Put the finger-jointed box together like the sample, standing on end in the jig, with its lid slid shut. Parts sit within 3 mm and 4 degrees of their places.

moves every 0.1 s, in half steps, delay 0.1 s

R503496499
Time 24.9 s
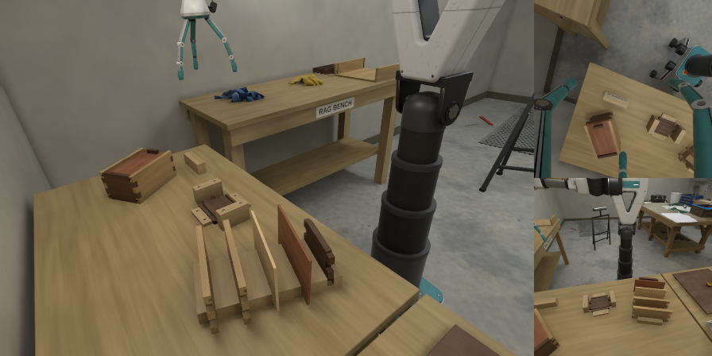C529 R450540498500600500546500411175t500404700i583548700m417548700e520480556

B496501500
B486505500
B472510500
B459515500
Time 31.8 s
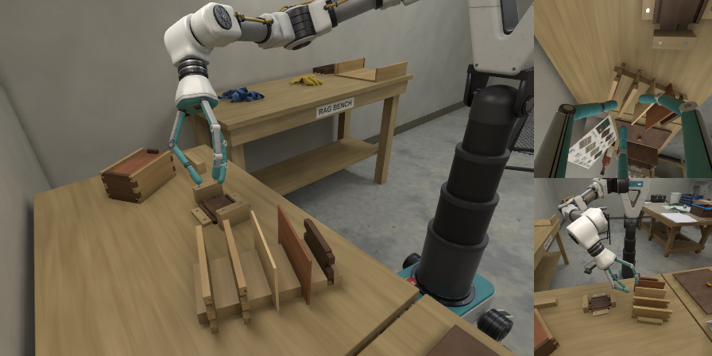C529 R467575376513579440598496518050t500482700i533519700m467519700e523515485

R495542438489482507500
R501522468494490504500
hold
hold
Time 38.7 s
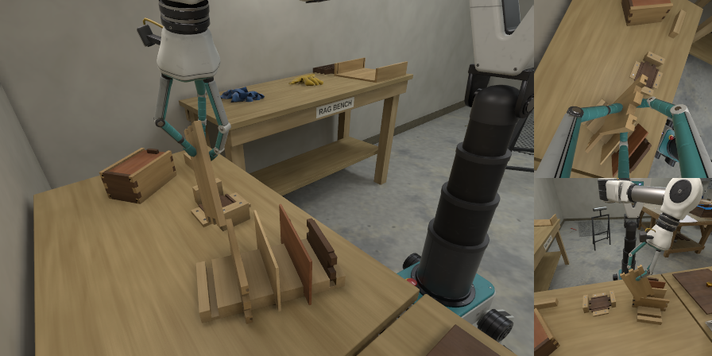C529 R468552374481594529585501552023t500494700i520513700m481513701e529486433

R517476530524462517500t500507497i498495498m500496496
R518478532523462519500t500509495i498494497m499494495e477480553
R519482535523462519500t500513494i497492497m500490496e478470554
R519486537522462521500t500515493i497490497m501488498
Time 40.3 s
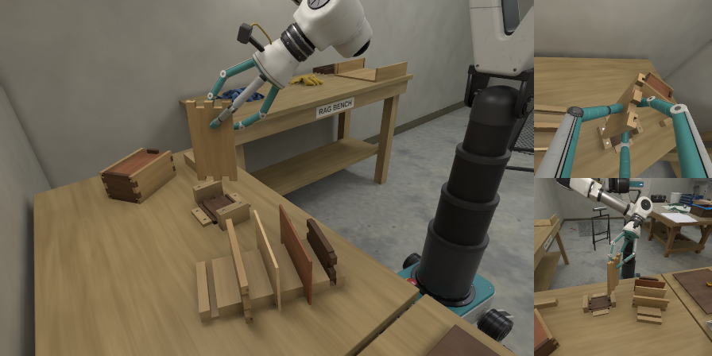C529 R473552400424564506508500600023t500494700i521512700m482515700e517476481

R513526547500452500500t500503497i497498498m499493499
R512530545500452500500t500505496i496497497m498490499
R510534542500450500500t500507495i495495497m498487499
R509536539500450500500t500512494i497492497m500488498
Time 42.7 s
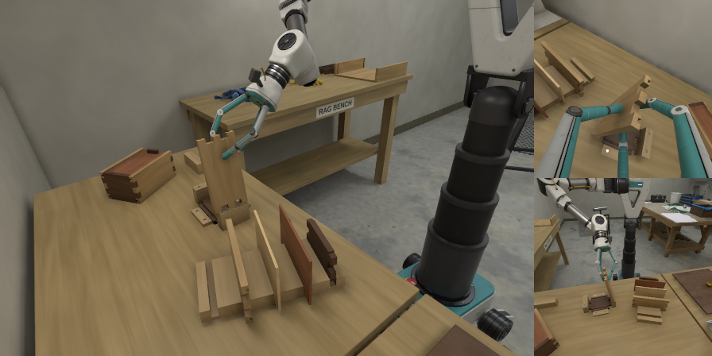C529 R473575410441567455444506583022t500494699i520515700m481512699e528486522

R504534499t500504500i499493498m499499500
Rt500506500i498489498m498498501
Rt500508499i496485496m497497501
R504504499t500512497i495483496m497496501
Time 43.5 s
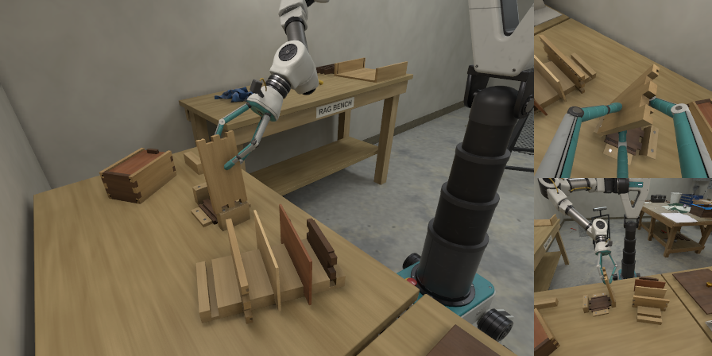C529 R473579409441567455444507583025t500492701i521512700m479512701e527488521

R506470500511500506500t500505497i498499499m503499498
R510476497517500512500t500508495i495502498m503494496
R511488493524500517500t500511493i493503497m504491495
R511496493526500518500t500514493i492499497m504488495
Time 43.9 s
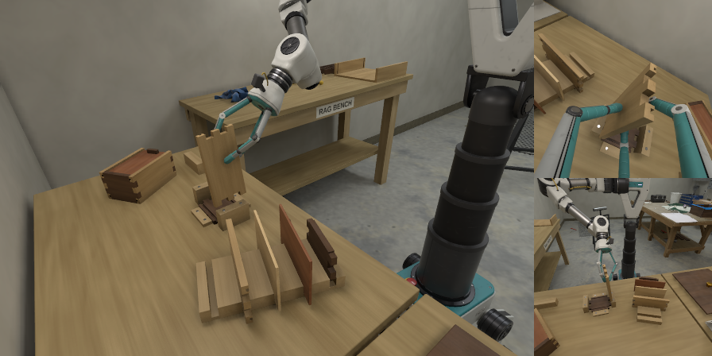C529 R474576410438567460444498583024t500494698i519516699m480513698e526485519

R510496495519500513500t500515494i493493498m504487497
Rt500516496i496485499m505487499
R504496499
hold
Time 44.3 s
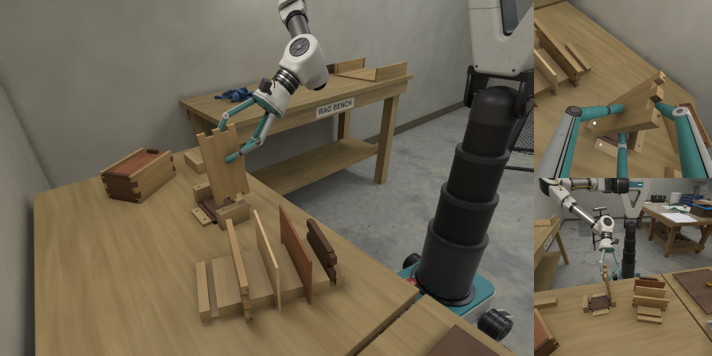C529 R474576410434567465444488582022t500494699i517516700m479510699e524484514

hold
Rt500505498i504491499m502502500
Rt500507498i507487499m503503501
Rt500510496i508484498m504502501
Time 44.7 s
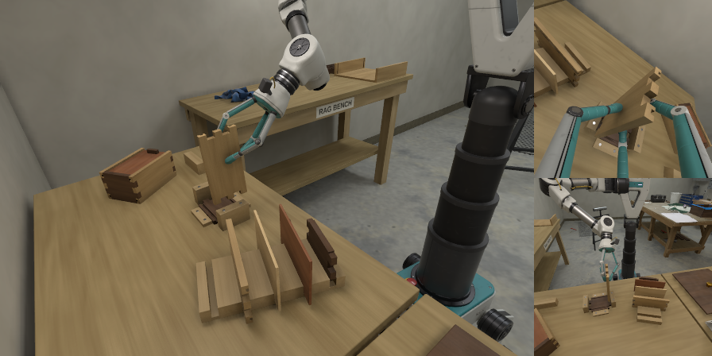C529 R474576410434567465444488582024t500493700i521512700m482515700e524484514

R503498499t500513495i505485498m502496500
Rt500516493i500490498m498490499
Rt500519492i493495498m494483498
R503498499
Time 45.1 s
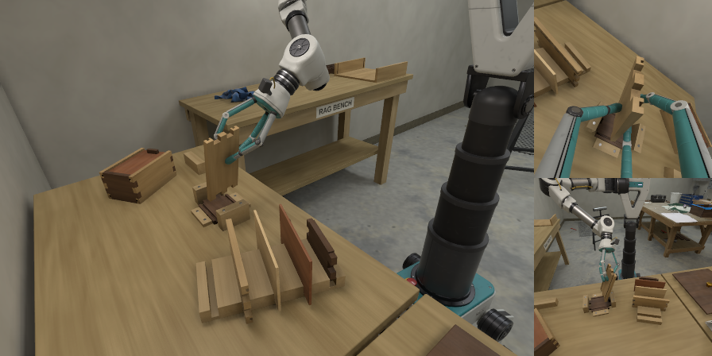C529 R474576410434567465444488582024t500493699i523510700m482515700e524484514

hold
Rt500504499i496499500m500496499
Rt500506499i494497500m501495499
R500498500498502499500t500508498i493494500m502494499
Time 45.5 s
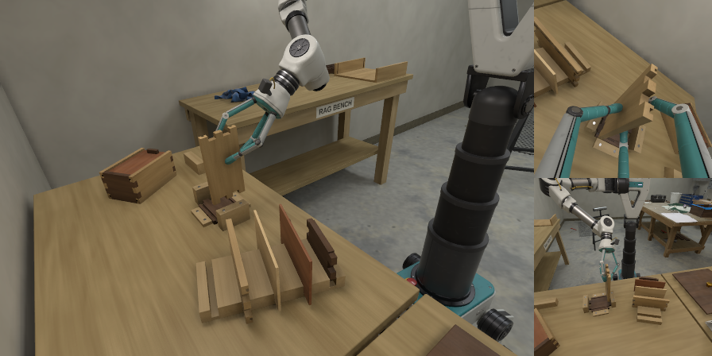C529 R474576410434567465444488582025t500493700i520515700m480513700e524484514

R499500504490506498500t500512496i492490498m503492498
R495504507484510498500t500515494i493487497m504491498
R496506511480512497500t500518492i495485495m505490498
R497516509482512498500
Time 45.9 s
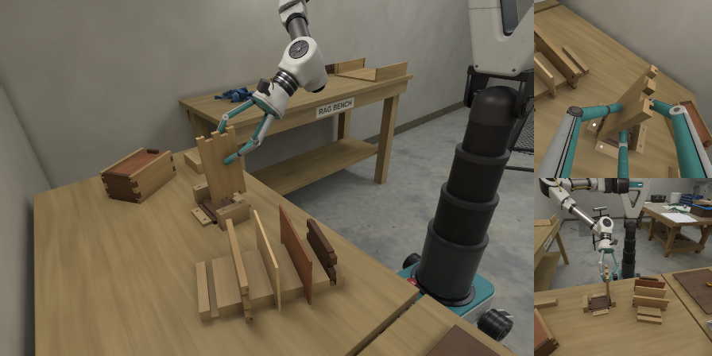C529 R473577411434565464448495585022t500493700i518513700m480512699e525487517

R499530502
R503540497t500505499i502497500m501498500
R506540494t500508498i503495500m501497500
R507532492t500511497i504493500m501495500
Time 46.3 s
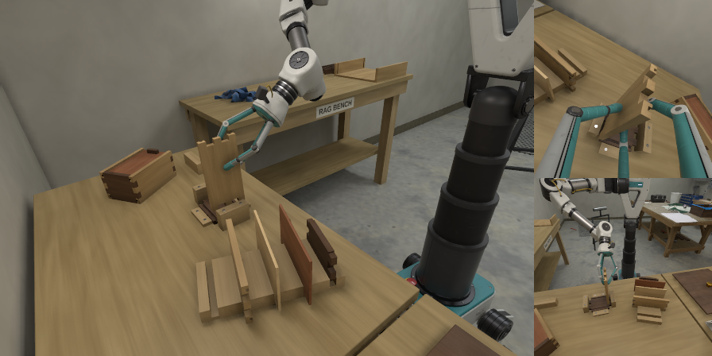C529 R473583411433564463451499587024t500493700i519513700m481513700e525492516

R510530491t500514495i503491500m502493499
R507522492t500516493i502489499m502490498
Rt500519491i500488498m501487497
hold
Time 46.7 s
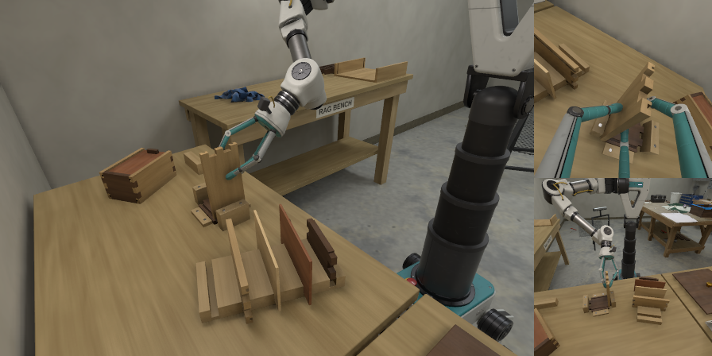C529 R474587410433564463451499587023t500494699i521512700m481514700e525494514

R504498499
Rt500504499i498497499m499495500
Rt500506499i496496499m499493500
Rt500509498i495495498m499490500
R505496498497496503500t500513496i496493498m500489499
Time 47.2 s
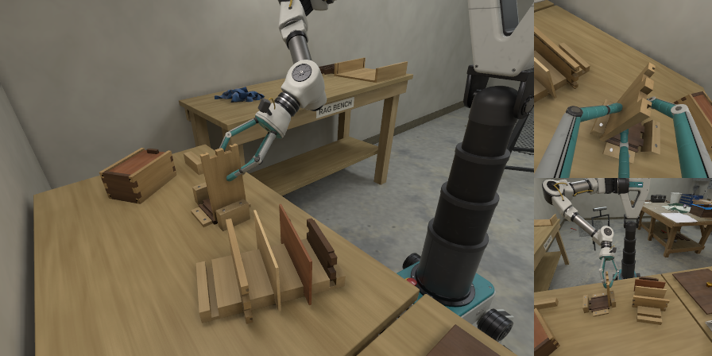C529 R474587410433564463451499587024t500492700i519513700m480513700e525495514

R507496498496492505500t500516494i496491498m501488498
Rt500519493i497490499m502486498
hold
hold
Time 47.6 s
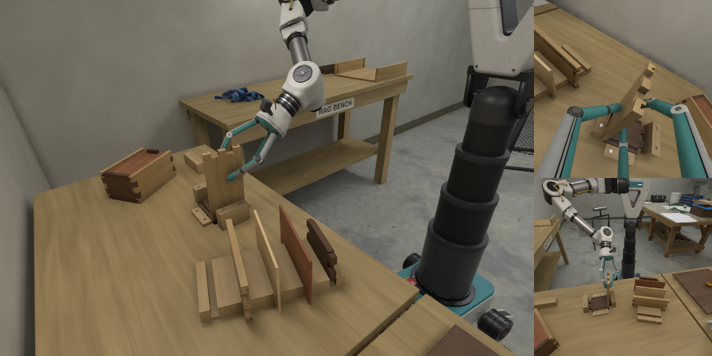C529 R474587409433562459448500585023t500493700i519513700m480513700e525495516

Rt500504498i501498500m501498499
Rt500507496i501497499m502497498
Rt500509494i502495498m503495497
R504488499t500513493i501493498m503492497
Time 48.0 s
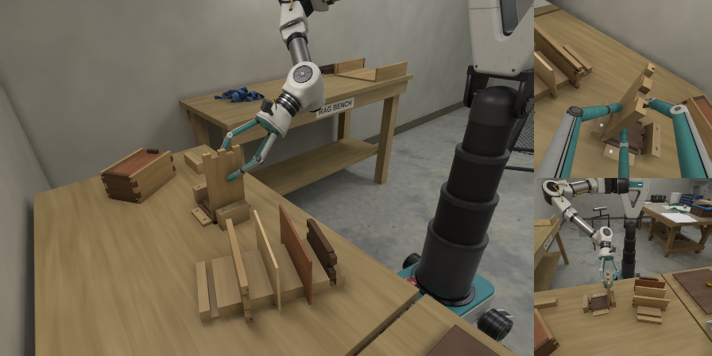C529 R474587409433562459448500585024t500493699i520513700m481514699e525496516

R504470499t500515493i500491498m502489498
R503454499t500518495i499490499m502486499
R503444499
R503442499e504468512
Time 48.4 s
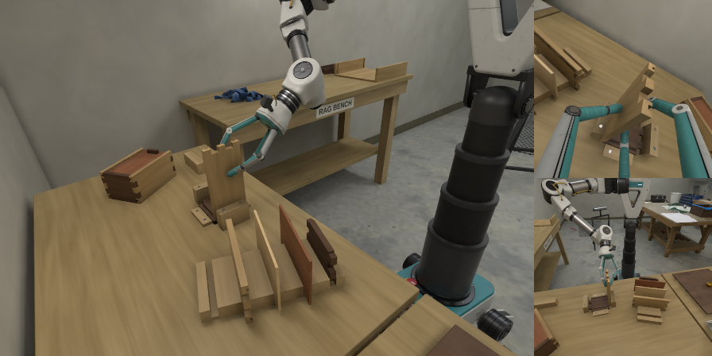C529 R474583409433562459448500585023t500494699i520513699m481514699e526493517

R504442499e504466512
R504450499500498500500
R504468501499494497500t500503499i499497500m500497500
R503484503496488492500t500505498i498496500m500495499
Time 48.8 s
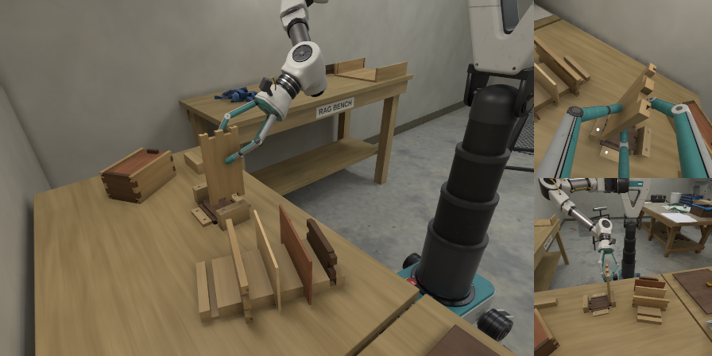C529 R475575409433562459447500585023t500494699i520513699m481513700e526488519

R502494505496486492500t500508497i498494500m501493499
R502496505496488492500t500512495i498491500m501491498
Rt500515494i498490499m502489498
Rt500518493i498488498m502488498
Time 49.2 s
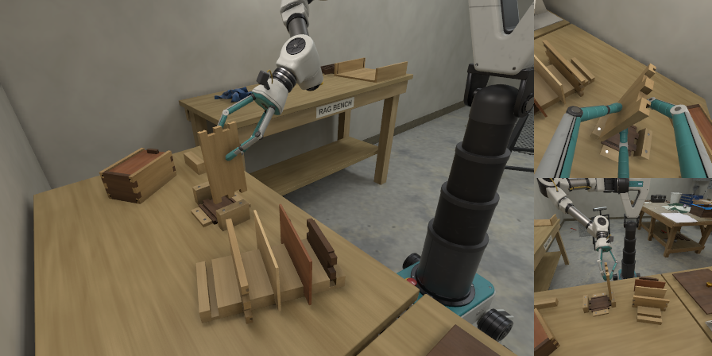C529 R475574410439564453442504581023t500493700i519513701m480513700e528486523

hold
R503496499
hold
R502498501
R496510505503502510500
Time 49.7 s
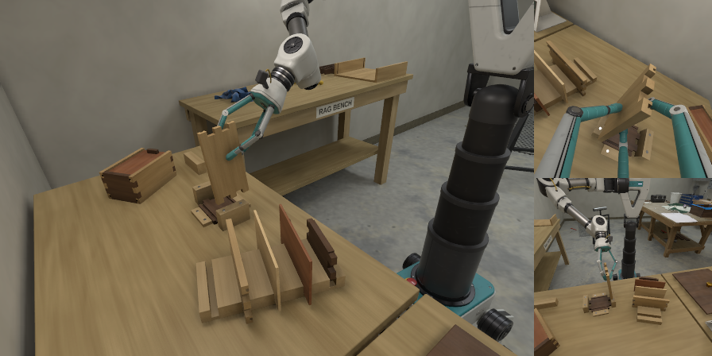C529 R475574410440564453441504581023t500493699i519513700m480512700e529486524

R490522509505506517500
R491538507505506517500
R497546503
R503546497
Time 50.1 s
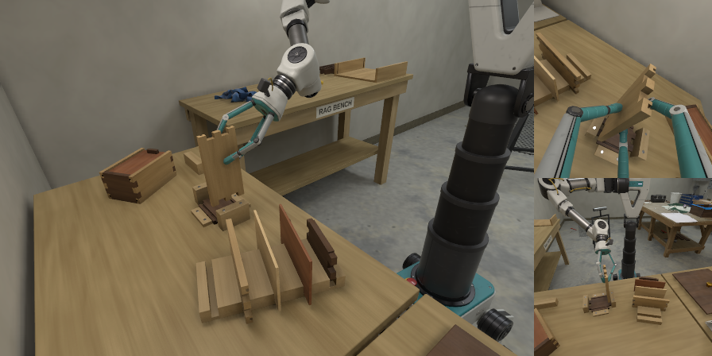C529 R473579411434560456443498582023t500493699i519513700m480512700e528491521

R506540494
R508534490
R508530490
R509520493
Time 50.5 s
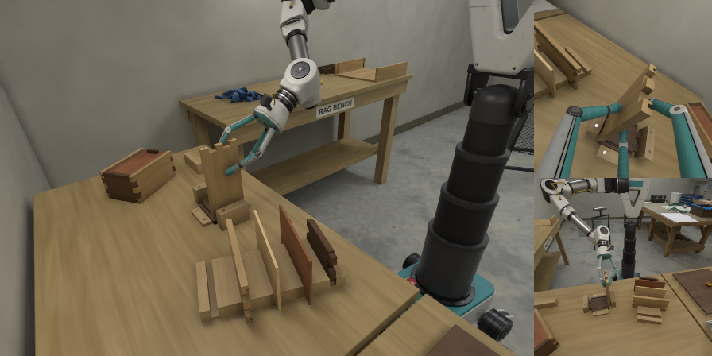C529 R473586410433560456443498582023t500493699i519513700m480512700e527495519

R506510496
hold
hold
hold
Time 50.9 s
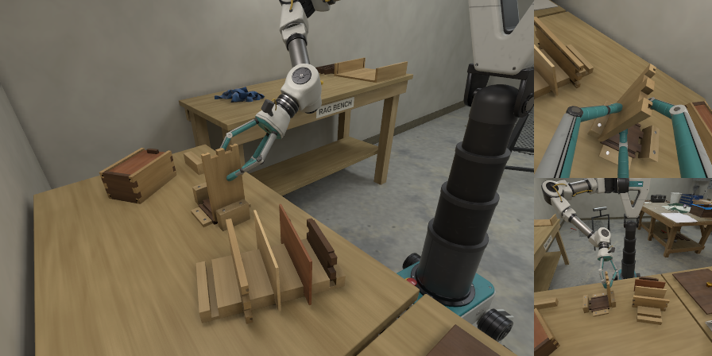C529 R474588410433560456443498582023t500493699i519513700m480512700e526496518

R504500499
R504504499
R504508499
R503510499
R503510499
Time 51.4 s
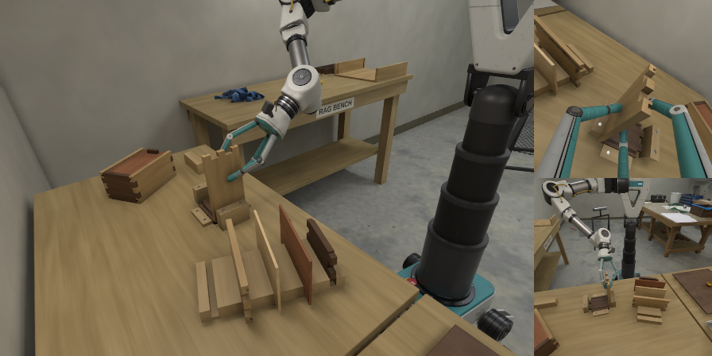C529 R474589410433560456443498582023t500493699i519513700m480512700e526497517

R503510499
R503510499
R503510499
R503508499
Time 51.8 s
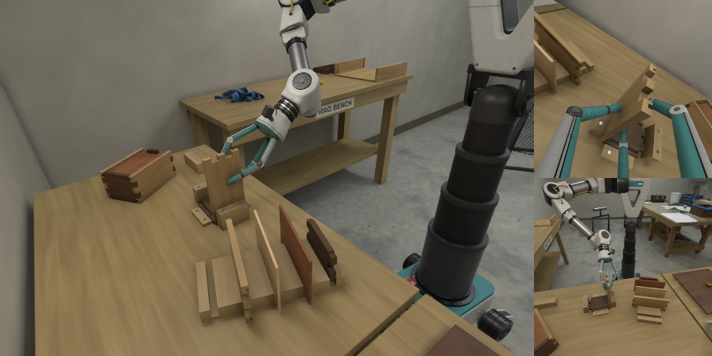C529 R474591410433560456443498582023t500493699i519513700m480512700e526498517

hold
hold
hold
Rt500488499i516509500m484509500
Rt500491498
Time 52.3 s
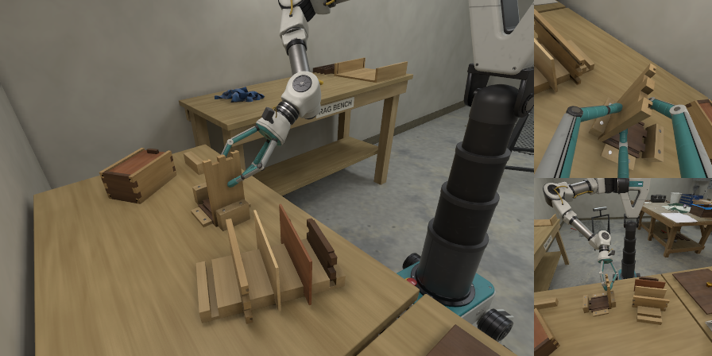C529 R474592410433560456443498582023t500493699i519513700m480512700e526498517

Rt500492497i516510500m484509500
Rt500492500i508505499m492505499
Rt500496502i500500499m500500499
Rt500499502i497497499m503498500
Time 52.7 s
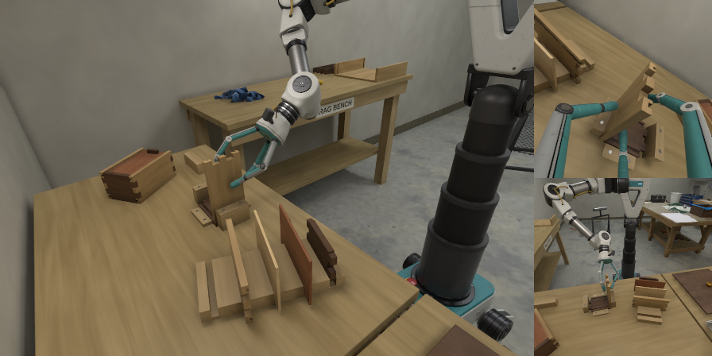C529 R474592410433560456443498582057t500481697i537523700m463522699e526498517

Rt500502502m504497501
hold
Ri499499500
Rt500501500m501500500
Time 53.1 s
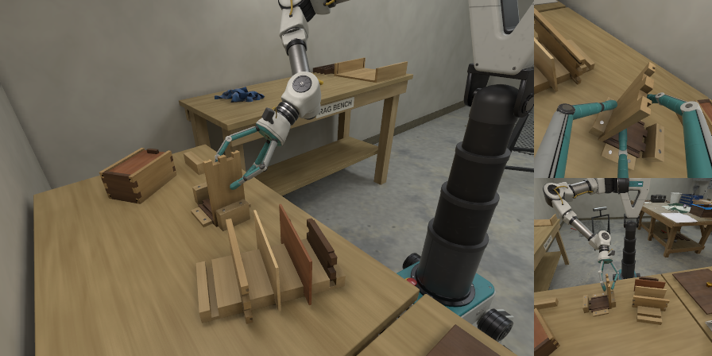C529 R474592410433560456443498582051t500482700i533520699m467519700e526498517

hold
hold
R511476504
R518454509
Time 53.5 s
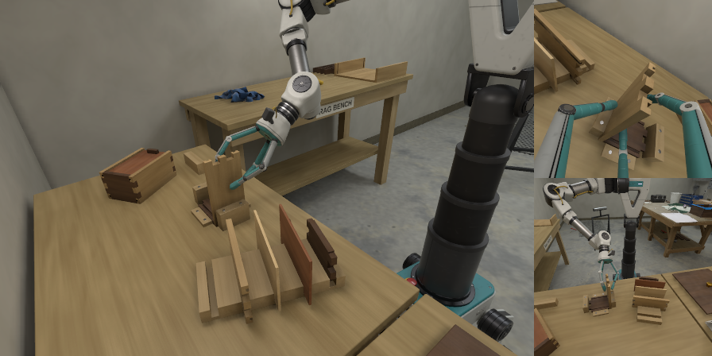C529 R474592410433560456443498582050t500482700i533519699m467519700e526498517

R522434514
R526424516
R524420515
R523418513
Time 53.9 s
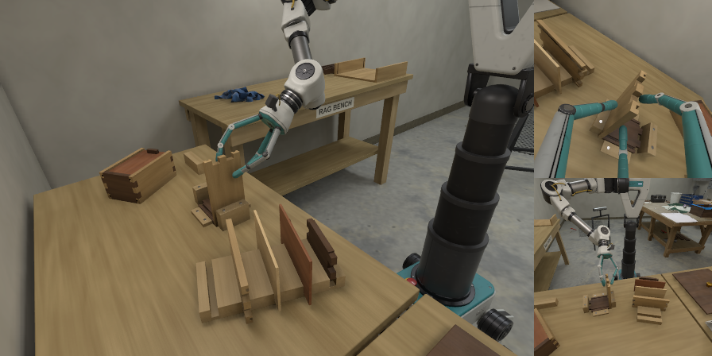C529 R477582412433560456443498582050t500482700i533519699m467519700e528493523

R518416509
R511412504
R506408500
R504412499
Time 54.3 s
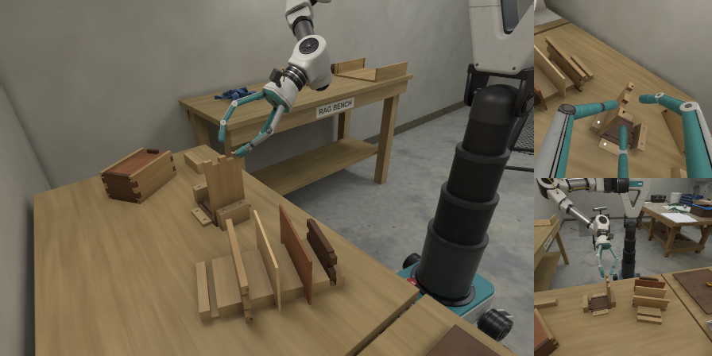C529 R479569414433560456443498582050t500482700i533519699m467519700e531486528

R504434499
hold
hold
hold
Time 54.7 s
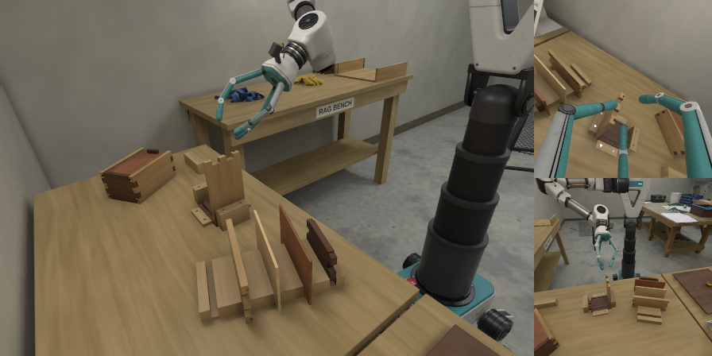C529 R480559414433560456443498582050t500482700i533519699m467519700e532483530

hold
hold
B500502500
B501509500
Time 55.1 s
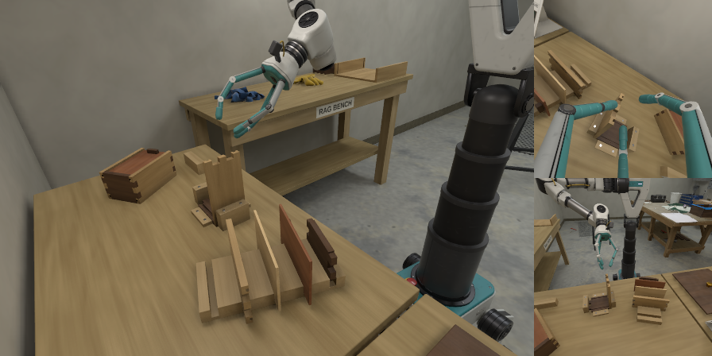C529 R479559414433560456443498582050t500482700i533519699m467519700e532483529

B503518500
R505496491 B505529500
B506538500
B507546500
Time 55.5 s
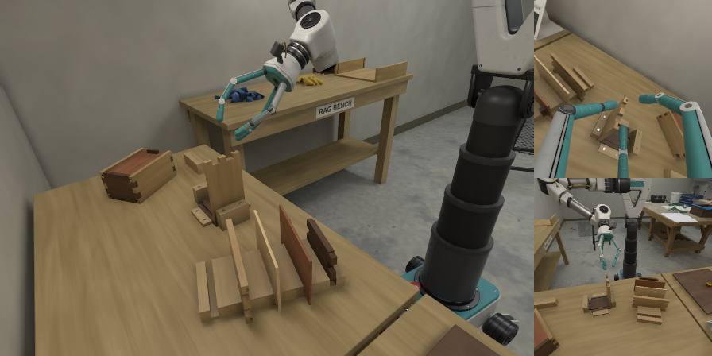C529 R482559404434560455443498582050t500482700i533519699m467519700e535483517

B508552500
B509558500
B509562500
B510565501
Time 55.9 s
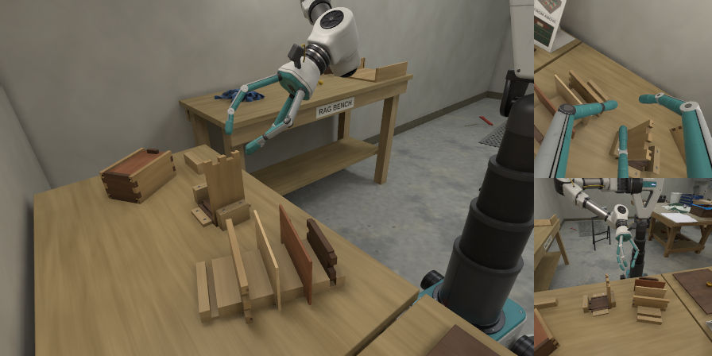C529 R490559382433560456443498582050t500482700i533519699m467519700e543483494

B510567501
B511568500
B510567500
B510565500
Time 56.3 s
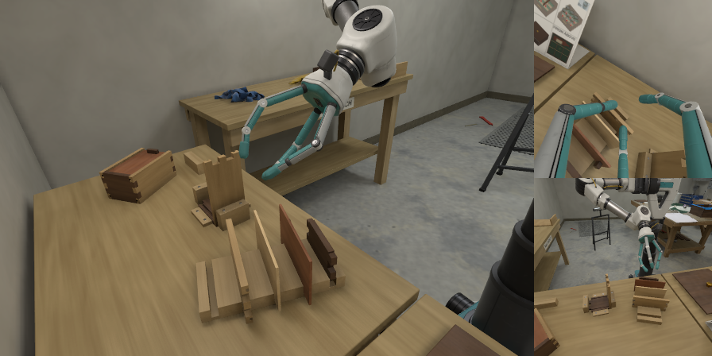C529 R499559354433560456443498582050t500482700i533519699m467519700e553483466

B509561500
B509556500
B508550501
B507543501
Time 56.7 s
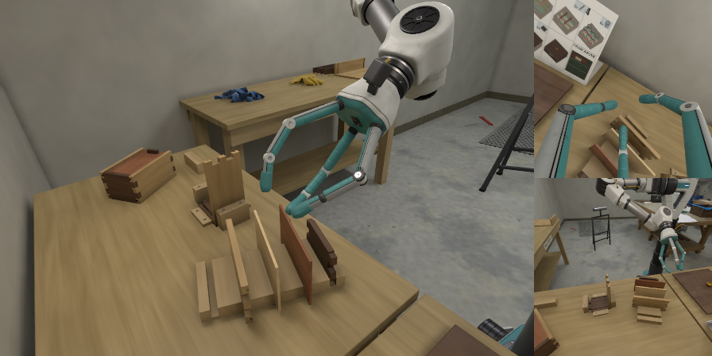C529 R509559327433560456443498582050t500482700i533519699m467519700e561483443

B505535500
B504526500
B502517500
hold
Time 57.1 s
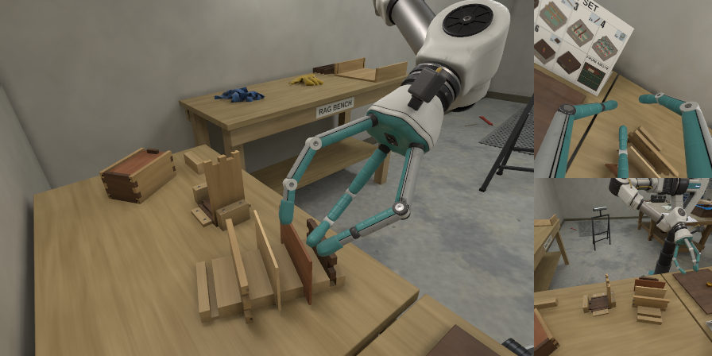C529 R513559315433560456443498582050t500482700i533519699m467519700e565483433

hold
hold
hold
hold
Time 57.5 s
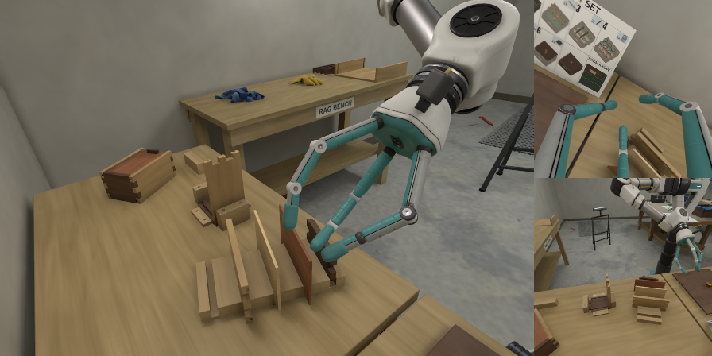C529 R512559316434560455443498582050t500482700i533519699m467519700e565483433

hold
hold
hold
hold
